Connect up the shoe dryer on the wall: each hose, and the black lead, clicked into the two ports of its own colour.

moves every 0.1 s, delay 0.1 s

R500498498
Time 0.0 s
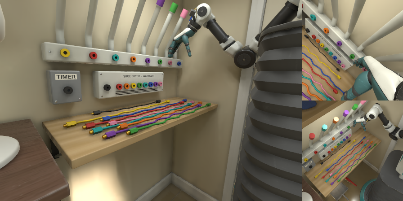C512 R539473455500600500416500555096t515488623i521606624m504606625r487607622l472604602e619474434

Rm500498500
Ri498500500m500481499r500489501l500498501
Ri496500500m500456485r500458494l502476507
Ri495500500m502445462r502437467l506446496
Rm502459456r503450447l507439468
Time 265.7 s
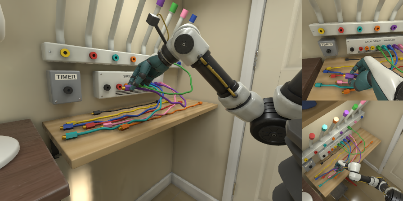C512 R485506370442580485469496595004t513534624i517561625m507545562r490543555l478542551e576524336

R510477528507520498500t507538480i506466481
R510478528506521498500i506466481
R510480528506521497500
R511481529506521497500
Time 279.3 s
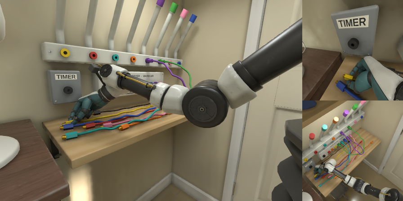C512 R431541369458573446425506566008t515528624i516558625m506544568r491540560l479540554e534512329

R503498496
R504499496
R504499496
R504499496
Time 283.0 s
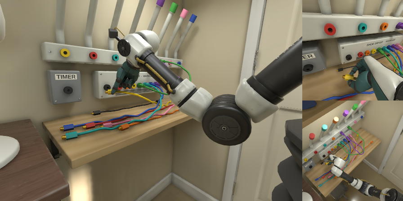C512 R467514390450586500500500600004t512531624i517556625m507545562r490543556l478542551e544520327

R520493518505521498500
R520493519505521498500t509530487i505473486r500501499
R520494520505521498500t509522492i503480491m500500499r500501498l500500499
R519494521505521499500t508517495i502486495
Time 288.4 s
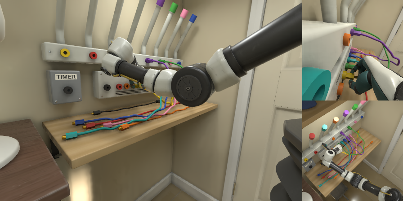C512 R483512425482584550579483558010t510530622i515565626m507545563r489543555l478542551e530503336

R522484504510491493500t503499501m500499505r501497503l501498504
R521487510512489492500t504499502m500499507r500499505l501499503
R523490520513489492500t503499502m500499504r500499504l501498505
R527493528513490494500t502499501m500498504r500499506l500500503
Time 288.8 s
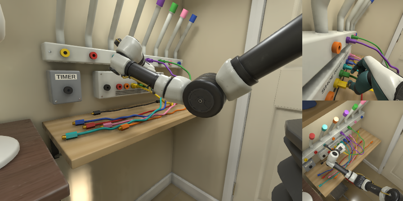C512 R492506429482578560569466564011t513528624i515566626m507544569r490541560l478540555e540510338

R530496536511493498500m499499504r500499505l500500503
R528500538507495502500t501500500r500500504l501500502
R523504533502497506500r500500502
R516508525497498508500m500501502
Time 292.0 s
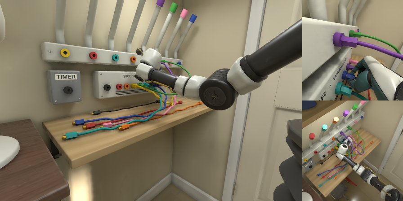C512 R505514449475579556573477564003t514533623i516558626m506544567r490540559l479540554e550506349

R495498501499503499500m500500497l500501498
R492497502497508496500
R489496503495510495500t507532485m500501498r500501499
R487496503496508496500
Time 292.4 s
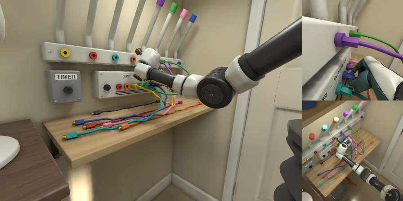C512 R504514450481581556577477560003t512534623i516558626m506544564r490541557l478541552e543501349

R488497503498504498500t507532485r500502499l500501499
hold
hold
hold
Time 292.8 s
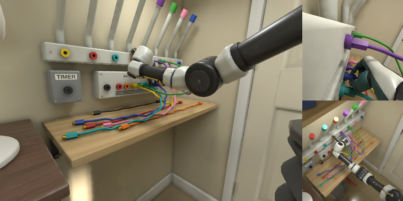C512 R503513450487583554580476556002t509534623i516559626m506545563r490543556l478542551e539497349

hold
hold
R495499499t508524491i506471487
R498499497t503508498i502490497
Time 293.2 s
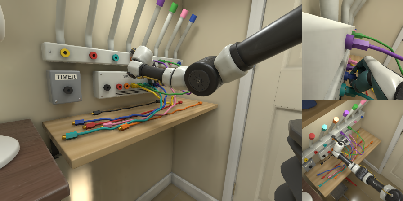C512 R503513450487583554580476556002t509535622i516559626m506545563r490543556l478542551e539497349

R500500497t500499500i500501500
R501499497t500497500i500502500
R502498497501498500500t500494500i500503499
R503496496502496500500t503491501i500504498m500498503r500500503l501498503
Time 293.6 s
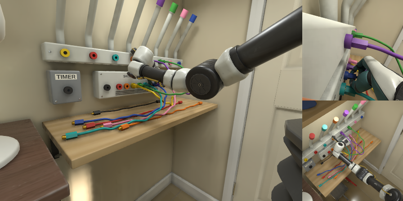C512 R503514450485583554579476557006t510533622i515564626m506545563r490543556l478542551e541499349

R504494495503493501500t505490502i500504499m500499504r500499504l501497505
R504492493504490501500t506490502i500502500m500499508r500498507l500499503
R504490491505489501500t505492502r500499504l501498503
R503488488507489499500m500500503r499501503l501498503
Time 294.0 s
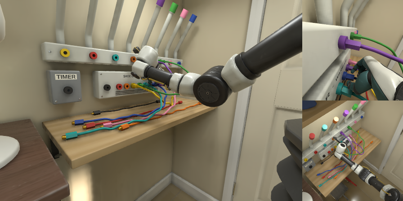C512 R504512448479580556573475564015t516525624i516567625m507543570r490541562l478540555e549505349

R498485479510491495500m500500502r500500502
R491484469511494491500t500500501m500500502r500500502l500500502
R483486460508498492500t499502500
R479489457503501495500t498502500m500500502r500499501
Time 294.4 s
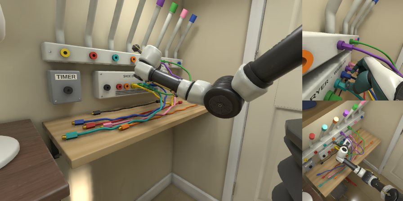C512 R502507439480575563564461566016t517523625i516567625m507543573r490541564l479538558e552512344

R481492464500501498500t498504499r500499501l500501501
R484494473498501501500r500499501
R482498474496500505500
R476501466494500509500t500501500l500500501
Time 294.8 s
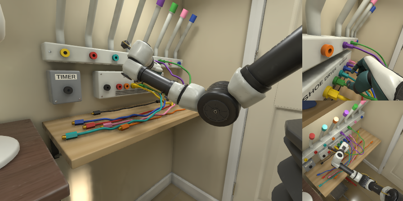C512 R495505427481576562565463566013t515527624i516566625m507543574r490540566l479539559e545514337

R471508456493500512500
R470515452491501514500
R472524452490501516500
R473530455489501517500
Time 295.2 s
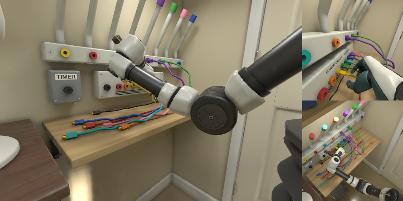C512 R483510411468578554571481568012t515527624i516566625m507543574r490540566l478539560e538516326

R471535459490500517500
R467534464491499516500
R459531471492498515500
R453526479492498514500
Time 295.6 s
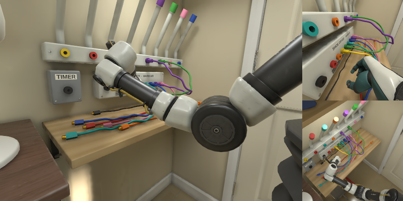C512 R470524397452575545572504570012t515528624i516566625m507543574r490540566l478539560e535519316

R450521488494498512500
R454518495495498509500
R467515500497499506500
R481511501
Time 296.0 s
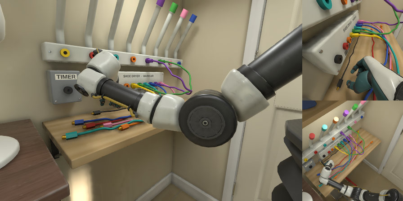C512 R452531395442571539569518570012t515528624i516566625m507543574r490540566l478539560e527514314

R493506501
R498501500
R500499500
hold
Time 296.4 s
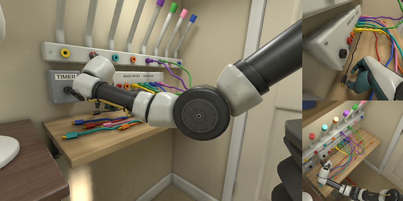C512 R450534395441571539569519570012t515528624i516566625m507543574r490540566l478539560e526512315

hold
hold
R497501503
R492505508
R485508515
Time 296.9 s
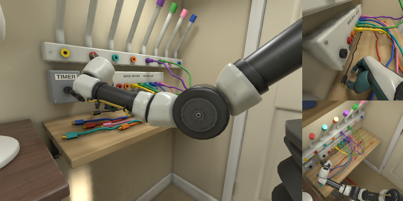C512 R449535397441571539569519570012t515528624i516566625m507543574r490540566l478539560e525511316

R481509519
R482508517
R488507511
R499506501
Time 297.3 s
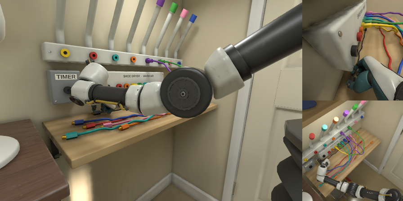C512 R442539404441571539569519570012t515528624i516566625m507543574r490540566l478539560e519502321

R509504491
R519502482
R524501476
R527501474499499499500t495501500i499499500
